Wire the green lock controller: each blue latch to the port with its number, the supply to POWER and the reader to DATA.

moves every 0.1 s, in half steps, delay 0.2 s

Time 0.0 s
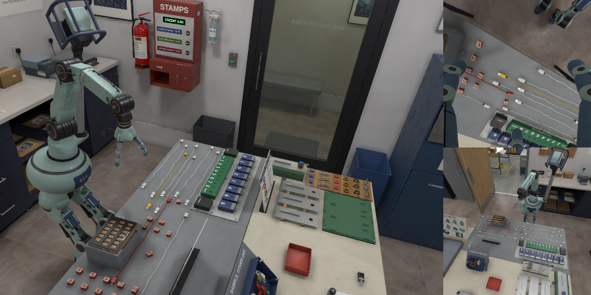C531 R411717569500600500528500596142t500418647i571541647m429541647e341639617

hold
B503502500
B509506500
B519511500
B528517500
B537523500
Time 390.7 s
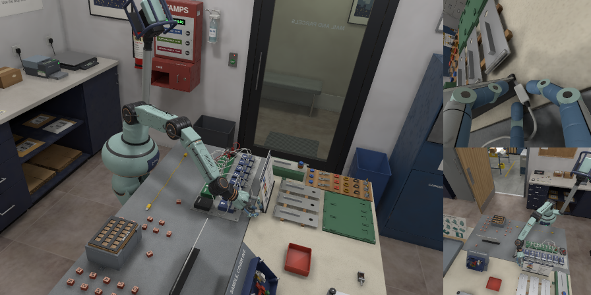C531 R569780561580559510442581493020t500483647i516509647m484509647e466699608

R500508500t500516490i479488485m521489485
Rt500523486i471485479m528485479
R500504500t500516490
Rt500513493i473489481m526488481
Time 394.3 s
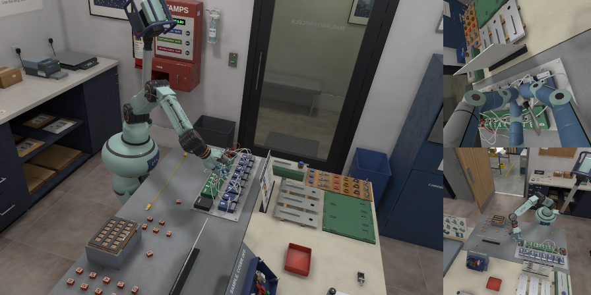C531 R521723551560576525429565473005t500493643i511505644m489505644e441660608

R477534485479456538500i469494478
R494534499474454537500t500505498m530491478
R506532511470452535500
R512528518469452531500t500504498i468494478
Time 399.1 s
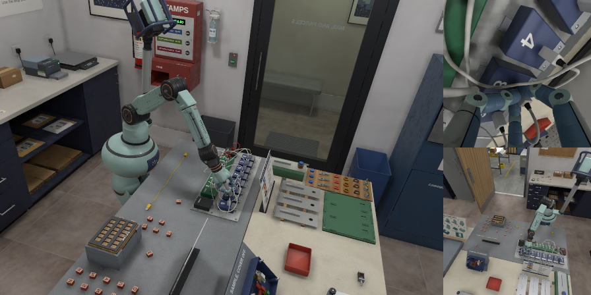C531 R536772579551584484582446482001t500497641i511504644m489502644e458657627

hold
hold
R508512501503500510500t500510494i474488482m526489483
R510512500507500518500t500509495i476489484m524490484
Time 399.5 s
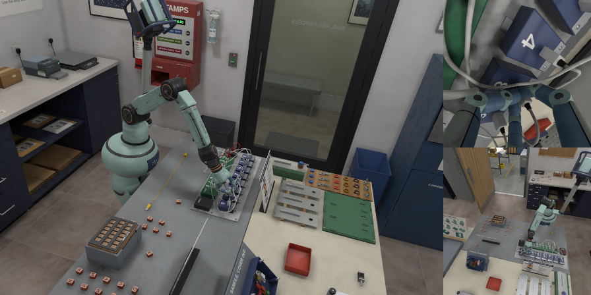C531 R536772579551584484582446482001t500497640i511504644m489502644e458657627

R507512499508500522500t500507496i478490486m522492486
R502508499504500517500i479490487m521492487
R497502500t500506496
R496500501t500503498i483493490m517494490
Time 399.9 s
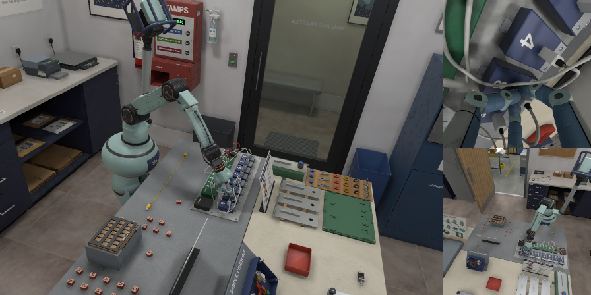C531 R536772579542590487588456480002t500497641i511504644m489502644e460658628

Rt500494503i494499497m506500498
Rt500486505i503505501m496506502
Rt500485505i505506502m494507502
Rt500489503i505506502m494508502
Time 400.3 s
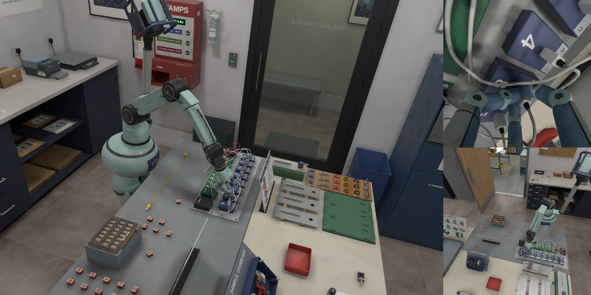C531 R535772579540591487589458480005t500494642i512504645m488502645e459658628

hold
Ri501501500m499502500
R500500500t500495501i502501500m499501500
R500494500500510500500t500494501
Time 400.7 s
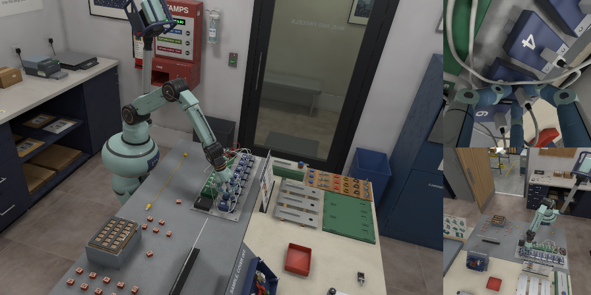C531 R535772579540591487589458480023t500483646i517510647m482510647e459658628

R500488503500522500500t500494501
R499482506500532500500i501500500
R501480504500540500500t500501500
R503482503503544503500
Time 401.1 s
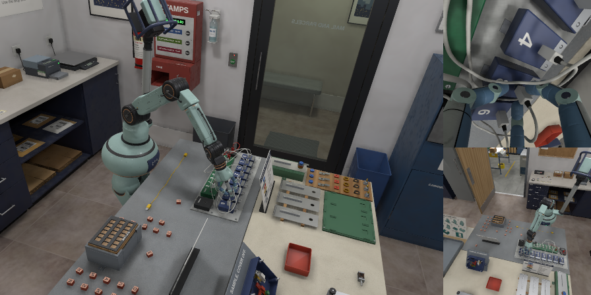C531 R535771579539591484587458473028t500477647i518511647m482511647e459657629

R505484503505548506500
R506486501506548508500
R506494501510546510500
R506498498513546510500
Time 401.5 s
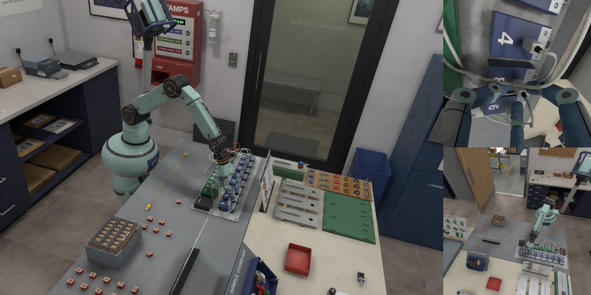C531 R536766580528592474572462443027t500478647i519511647m482511647e461656634

R507500496515548511500
R507500499516548510500
R507500499516546507500
R506498498517546504500
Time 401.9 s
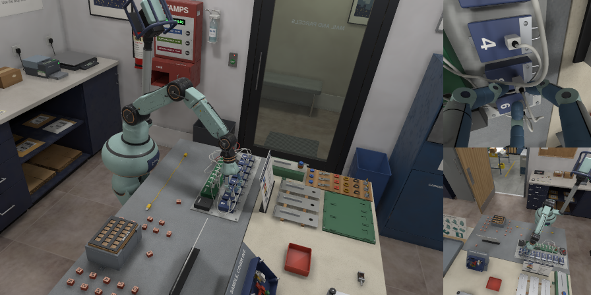C531 R536766579512596476550474417027t500478647i519511647m482511647e466662633

R505500496517544504500
R503500497517544502500
R504500499517546502500
R503500497517546499500
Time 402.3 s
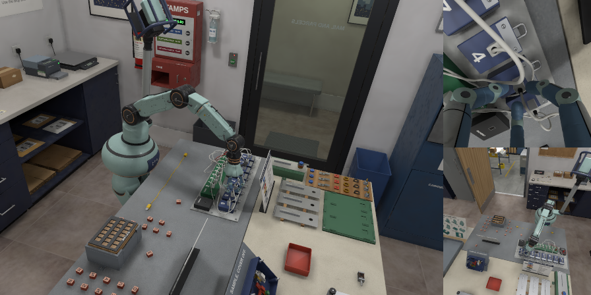C531 R537766579502599487520487403027t500478647i519511647m482511647e469669629

R503502497517544499500
R502500499512530498500
hold
hold
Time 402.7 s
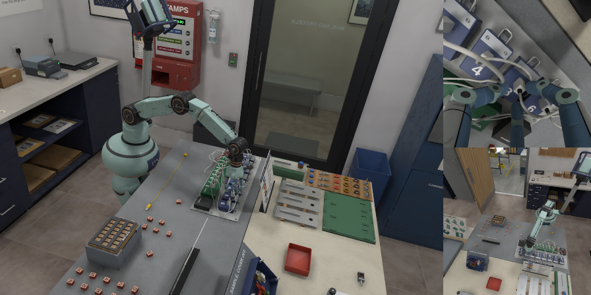C531 R538766579500600499487499401027t500478647i519511647m482511647e470675626

R500500500500500500500
hold
Rt500503500i497498500m503498500
R502498499t500504499i495497498m505497498
Rt500502500i498499500m502499500
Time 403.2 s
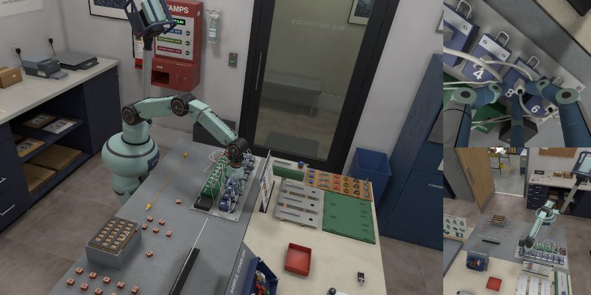C531 R538766579500600500484500401027t500478647i519511647m482511647e470675626

R503498500t500504500i496498500m504498500
hold
Rt500504500i496498500m504498500
Rt500504500i496497500m504497500
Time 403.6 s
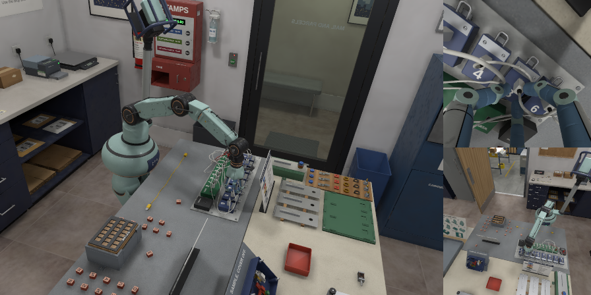C531 R538765579500600500484500401018t500483646i515509647m486509646e470675626

Rt500504500i496497500m504497500
Ri498499500m501499500
Rt500505498i493496497m507496497
Rt500502500i498499500m501499500
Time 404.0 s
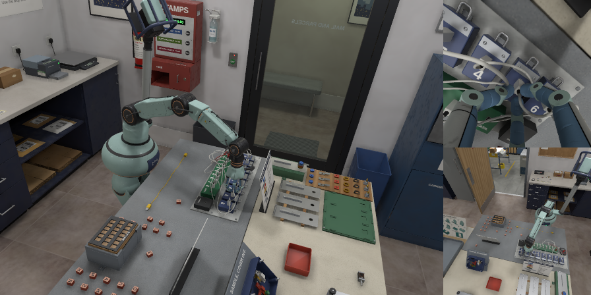C531 R539765579500600500484500401008t500488646i511506647m490506647e470675626

Rt500504498i493496496m507496496
Rt500503499
R500506500t500499501i500501500m500501500
R500514500m500502501
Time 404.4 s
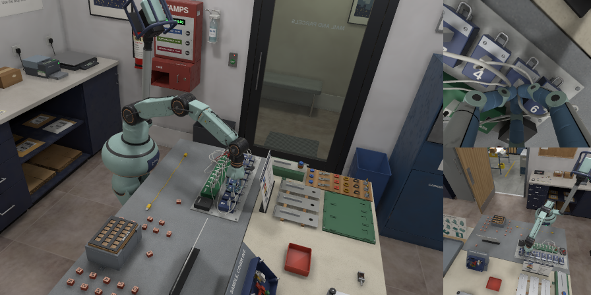C531 R539765579500600500484500401002t500491645i508504646m491504646e470675626

R500520500t500501500i496500499m504500499
R500524500t500505497i492497496m508497496
R498530501t500499500i500502501m500502501
R498534501t500498501i500503502m499503502
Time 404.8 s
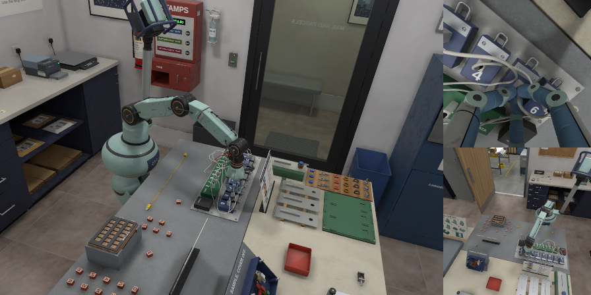C531 R539766579501600499484499401002t500491646i509503645m492503645e471676625

R498532501m499504503
R500532503i500504503
R500534503m499504503
Ri501504504m499504504
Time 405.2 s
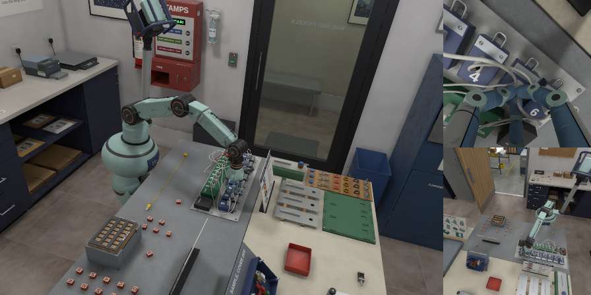C531 R538768579501600499484499401003t500490647i508503645m492503645e471676625

Ri501505504m499505504
Rm499505505
R500534503i501506504
R498520501501500502500m499506505
R500504500500500500500t500496500i505508504m494508504
R502502499t500489500i512512503m486512503
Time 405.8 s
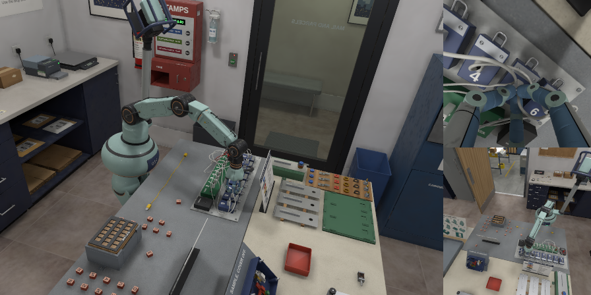C531 R538767579501600499484499401003t500490647i509504647m492504647e470676625

R500504497t500490500i513512501m485513502
R499502498i508504499m485511501
Ri502498498m496500499
Ri498495498m502495498
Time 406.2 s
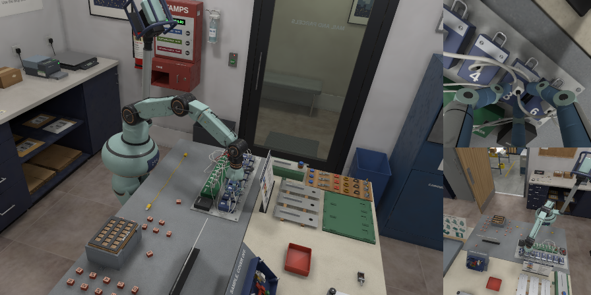C531 R538767579501600499484499401030t500480647i519515649m481515649e470675626

Rm504494498
R500488500
R500470500
R500438500500494503500
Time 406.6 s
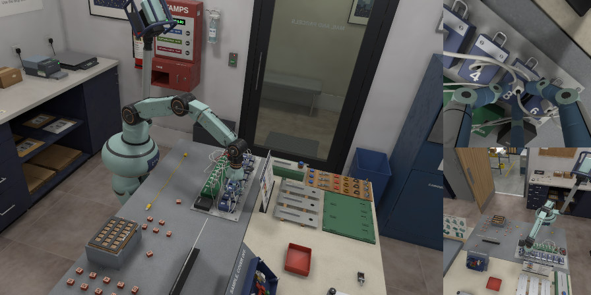C531 R538766579501600499484499401027t500479647i518511647m481511647e470675626

R497412500501488507500m501500500
R476408499503474516500
R453420497506458526500
R429450496507448531500
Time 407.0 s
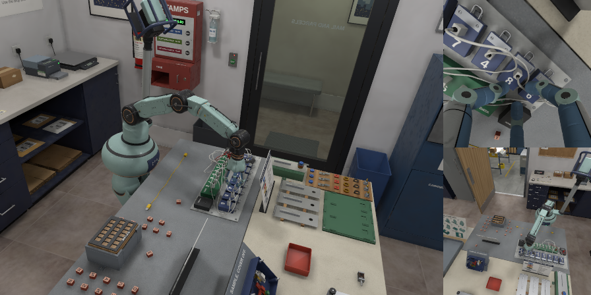C531 R536749579496600499495499400026t500479647i518511647m481511647e468670627

R414486496507444533500
R409502497508444535500
R414506496508442535500
R419504497505442535500
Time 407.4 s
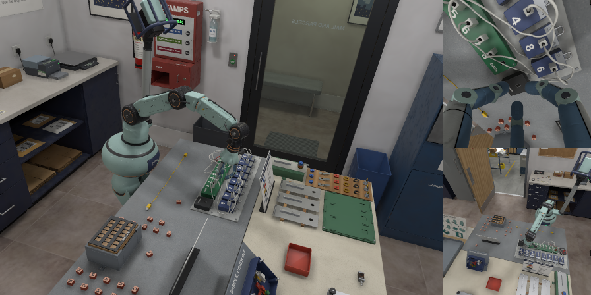C531 R519743578473596498534507406026t500479647i518511647m482511647e466666628

R422504500505444535500
R423504498507444533500
R425502497507444533500
R426502499507444536500
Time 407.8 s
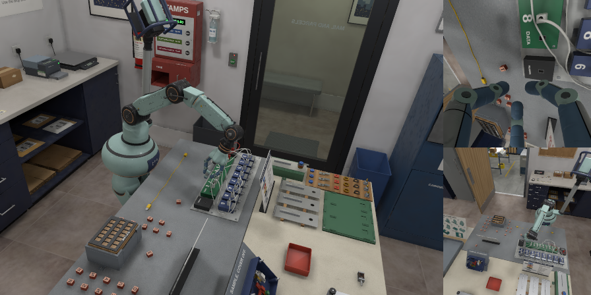C531 R501743577454588486566524429026t500479647i518511647m482511647e462659631

R426504502507442536500
R426504502507442533500
R426502502507444533500
R426504499507444533500
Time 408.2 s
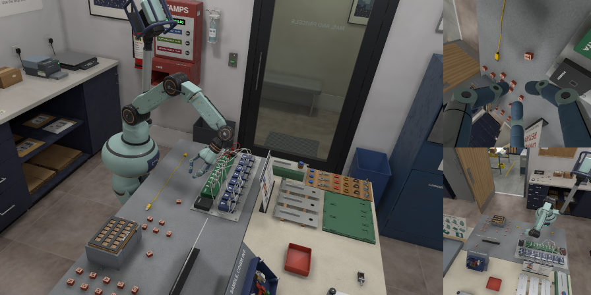C531 R485743576443576468581545463026t500479647i518511647m482511647e458651636

R425504500507444533500
R423504501507444533500
R422504500506444532500
R421510498506444532500
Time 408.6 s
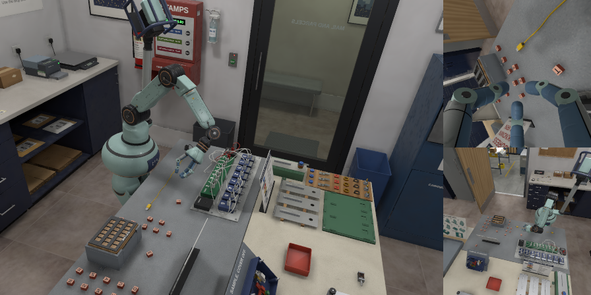C531 R468744575444564447575566499026t500479647i518511647m482511647e451643642

R418520498507444533500
R418538498507446533500
R423554498506446532500
R433574498506446532500
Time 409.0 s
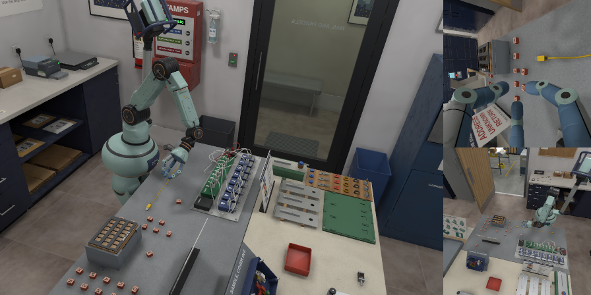C531 R453747574454555430554579527026t500479647i518511647m482511647e445638644

R445590493506448529500
R464592491505460522500
R481582487503476513500
R493560488502488506500
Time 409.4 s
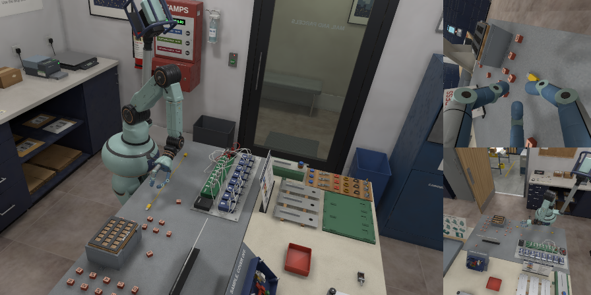C531 R439766573474550417518587547026t500479647i518511647m482511647e451648632

R498536491
R499518496
hold
hold
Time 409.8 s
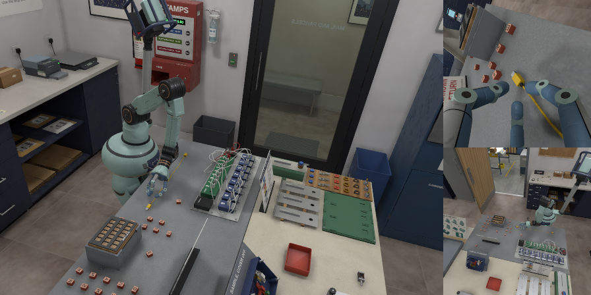C531 R438775571477550417513587548026t500479647i518511647m482511647e456657625

R498502478
R495506460
R493510454
R495514460
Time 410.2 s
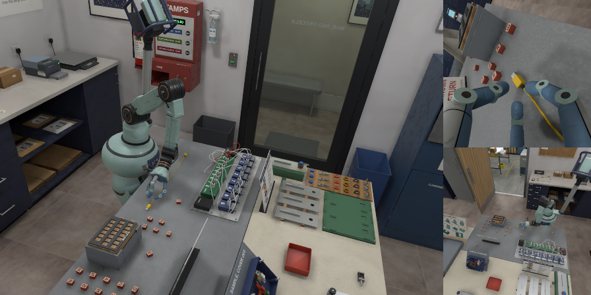C531 R437776567477550417514587548026t500479647i518511647m482511647e454657622

R497518471
R499518480t500505500i495497500m505497500
R498518488
R499516496t500505500i495497500m505497500
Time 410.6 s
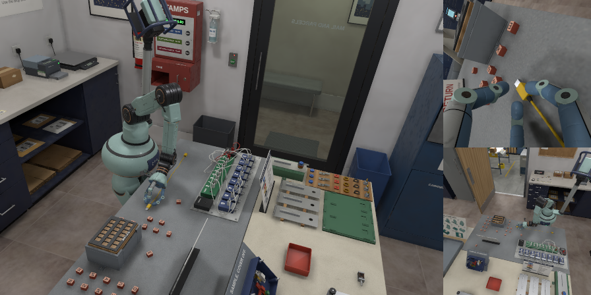C531 R437779560476550417514587548025t500480647i517510647m482510647e453661617

R500512500t500505500
R500508500t500505500i499500499m501500499
R500506500t500503498i494499497m506499497
Rt500508495i485495492m515494492
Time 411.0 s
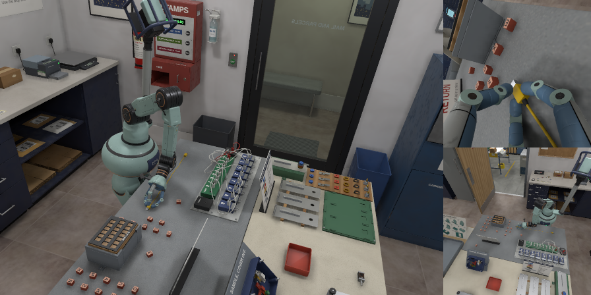C531 R437781559477550417514587548015t500486647i515506647m485506647e453663615

Rt500515490i476490485m525489485
Rt500518488i470487479m530487479
R500492497t500514491
R502480499
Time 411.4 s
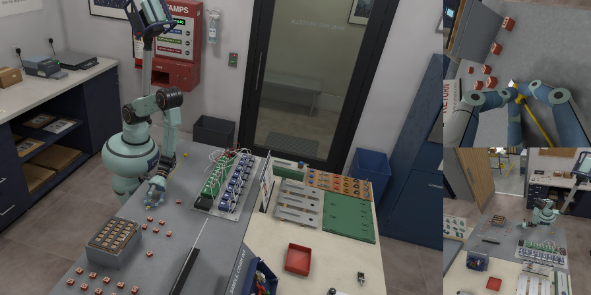C531 R437782559477550417514586548006t500494642i513502645m487502645e454664615

R500468500t500512493i471489479
R498462501m530489479
R500458500
R500460500i470490479
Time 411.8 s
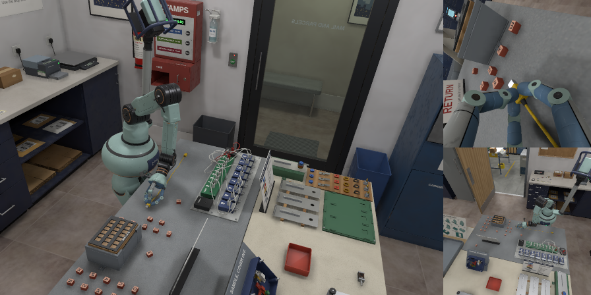C531 R437776559477550417514586548005t500494642i513502645m487502645e451658618

R500476500
hold
hold
hold
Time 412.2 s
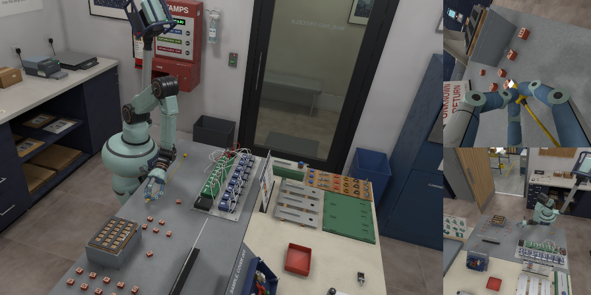C531 R437771559477550417514586548005t500494642i513502645m487502645e448653621

hold
R500484500t500511493m531490478
R500466503
R499438506
R501416507
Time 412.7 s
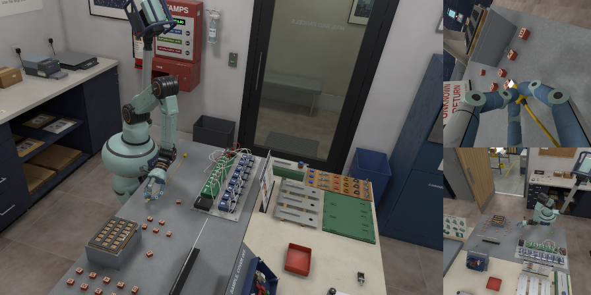C531 R437768559477550417514586548005t500494642i513502645m487502645e446650623

R503400510i469490478m531490478
R505392512
R506388516504502499500
R504390520509502498500
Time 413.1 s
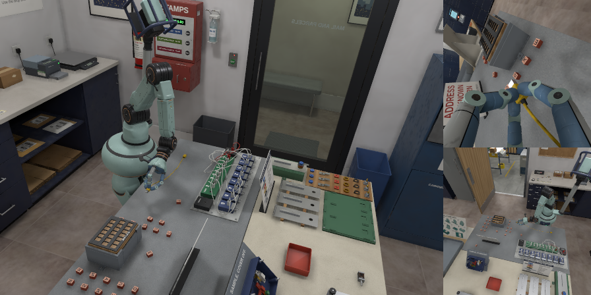C531 R437750561477550417514586548005t500494642i513502645m487502645e433634639

R505392525516500497500t500510494i469491478
R507394528522500495500
R510398528525500492500
R514404530528500493500
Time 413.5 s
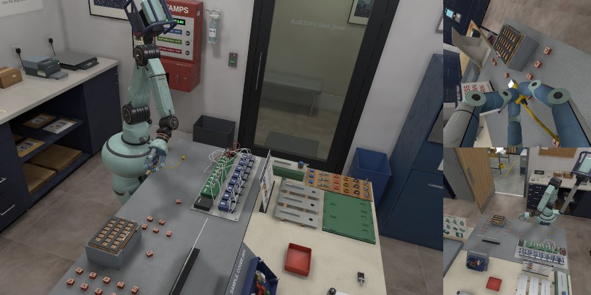C531 R438726566478558422516582556005t500494642i513502645m487502645e413623661

R528416531531500493500m532491477
R545436533534500490500i468491477
R573476525538500489500
R594516516541500490500
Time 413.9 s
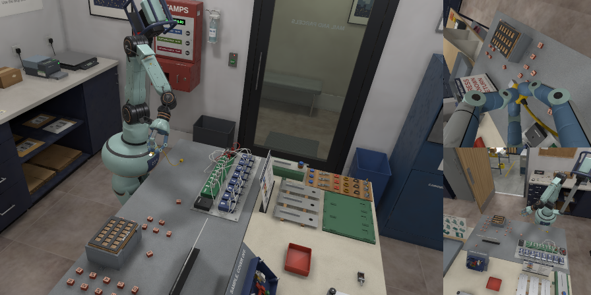C531 R443707574482574435521567571005t500494642i513502645m487502645e403621672

R606532509544500490500t500509495
R607528507542500488500
R608522512544500487500
R608518512544500487500
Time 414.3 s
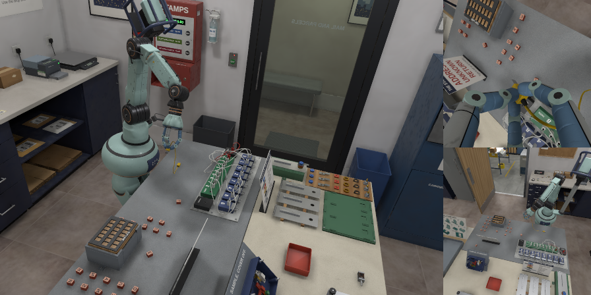C531 R464709578490591460525541588005t500494642i513502645m487502645e415623660

R608516512544500487500
R607520510545500489500
R599540509544500490500t500508495
R586566507541500490500
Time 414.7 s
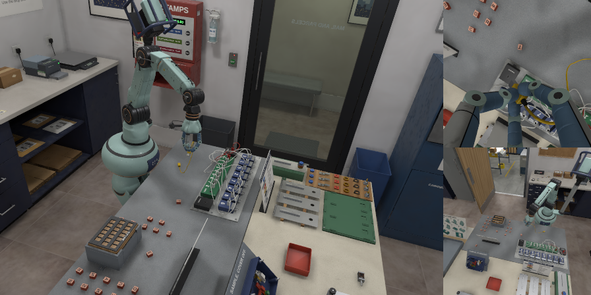C531 R487711582499600490528509596005t500494642i513502645m487503645e430631645

R562590503539502488500
R541606502538502489500
R527616501534500490500t500508496
R521618501531500490500m533491476
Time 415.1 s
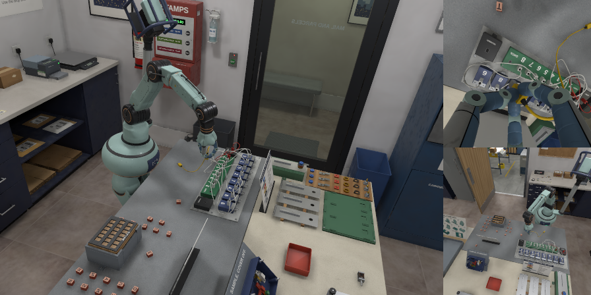C531 R504726584507598520527479594005t500494642i513502645m487502645e443643630

R516614500528502493500i467492476
R511610501523502494500
R506594501515500496500i468492477m532492477
R502576499507500496500t500507496
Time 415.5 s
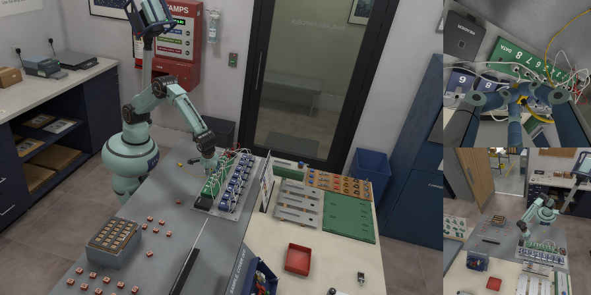C531 R509750585513590541525457587005t500494642i512503645m487503645e451658617

R500550500
R498532501
R498516501
hold
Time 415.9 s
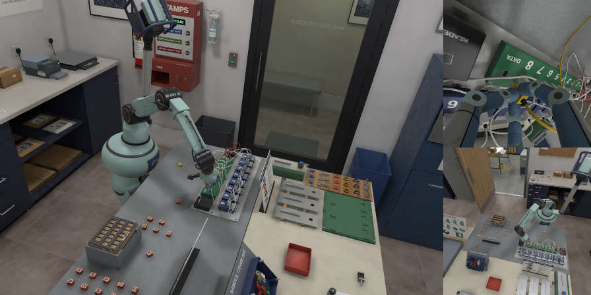C531 R510763585515588546524452584005t500494642i512503645m487503645e453664614

Rm533492477
hold
Ri467492477
R492500499498500501500t500506497
R484502500497500503500
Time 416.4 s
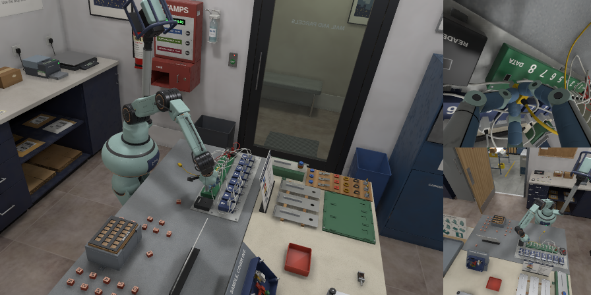C531 R510765585515588545524452584005t500494642i513503645m487503645e453665613

R487506500497500503500
R497510500m533492476
R502512499i467492476
R504508499
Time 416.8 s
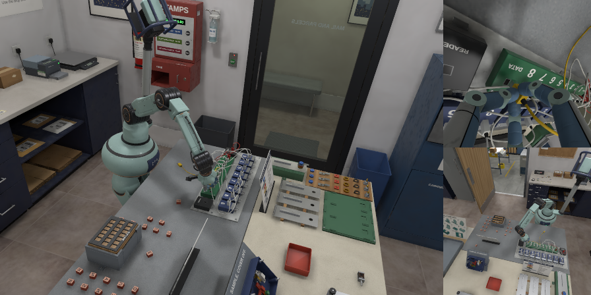C531 R508766585514589544525454585005t500494643i512503645m487503645e452664614

R509504498
R514502499
R519500498t500505497
R522500498
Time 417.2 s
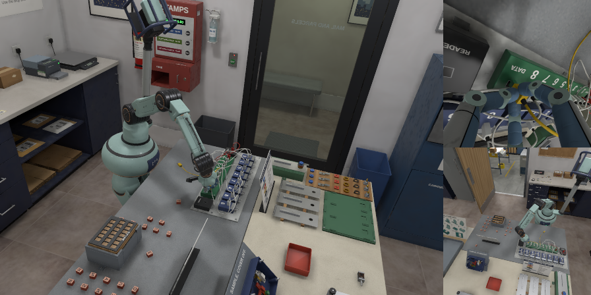C531 R509768584514589544525454585005t500494643i512503645m487503645e454666613

R519500498
R513500500
R503500500
R488500502
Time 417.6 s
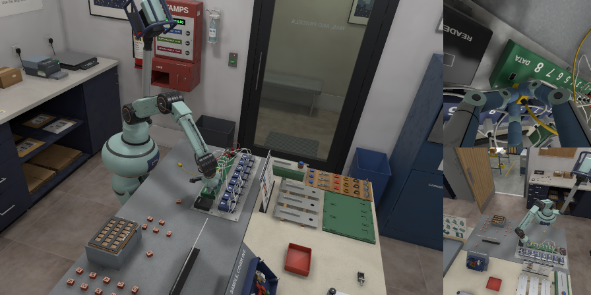C531 R513768584514589544525454585005t500494642i513503645m487503645e456668613

R483498501
R484496500t500505498
R490500500
hold
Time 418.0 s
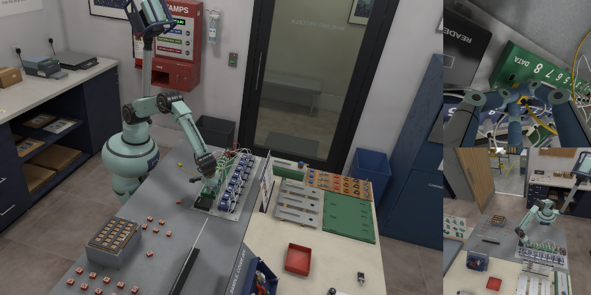C531 R512768584514589544525454585005t500494642i512503645m487503645e455667613

hold
hold
R500498500497500500500t500504498i466493476
hold
R500502500
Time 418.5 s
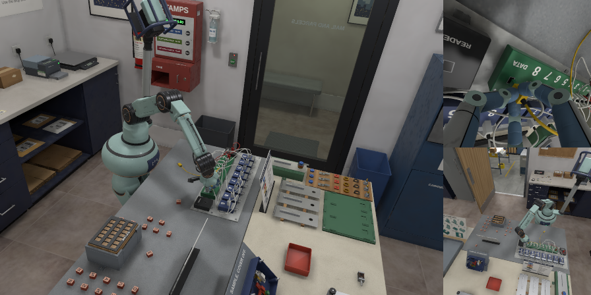C531 R510768584514589544525454585005t500494643i512503645m487503645e454666613

R500506500m534492476
R499508498
R500508500
R500508500
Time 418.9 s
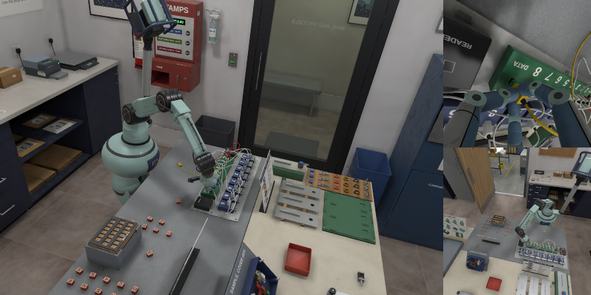C531 R510768584514589543525455586005t500494643i512503645m487503645e454666613

R500508500504500499500
R499510498506500498500
R499512498506500498500t500503498i466492475
R500512500
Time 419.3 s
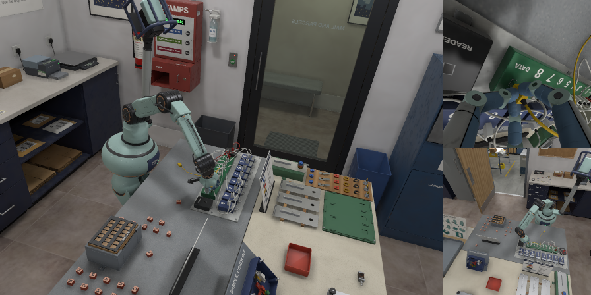C531 R510769584514589544525454585005t500494643i512503645m487503645e454667613

hold
R501506502t500503499m534493475
hold
hold
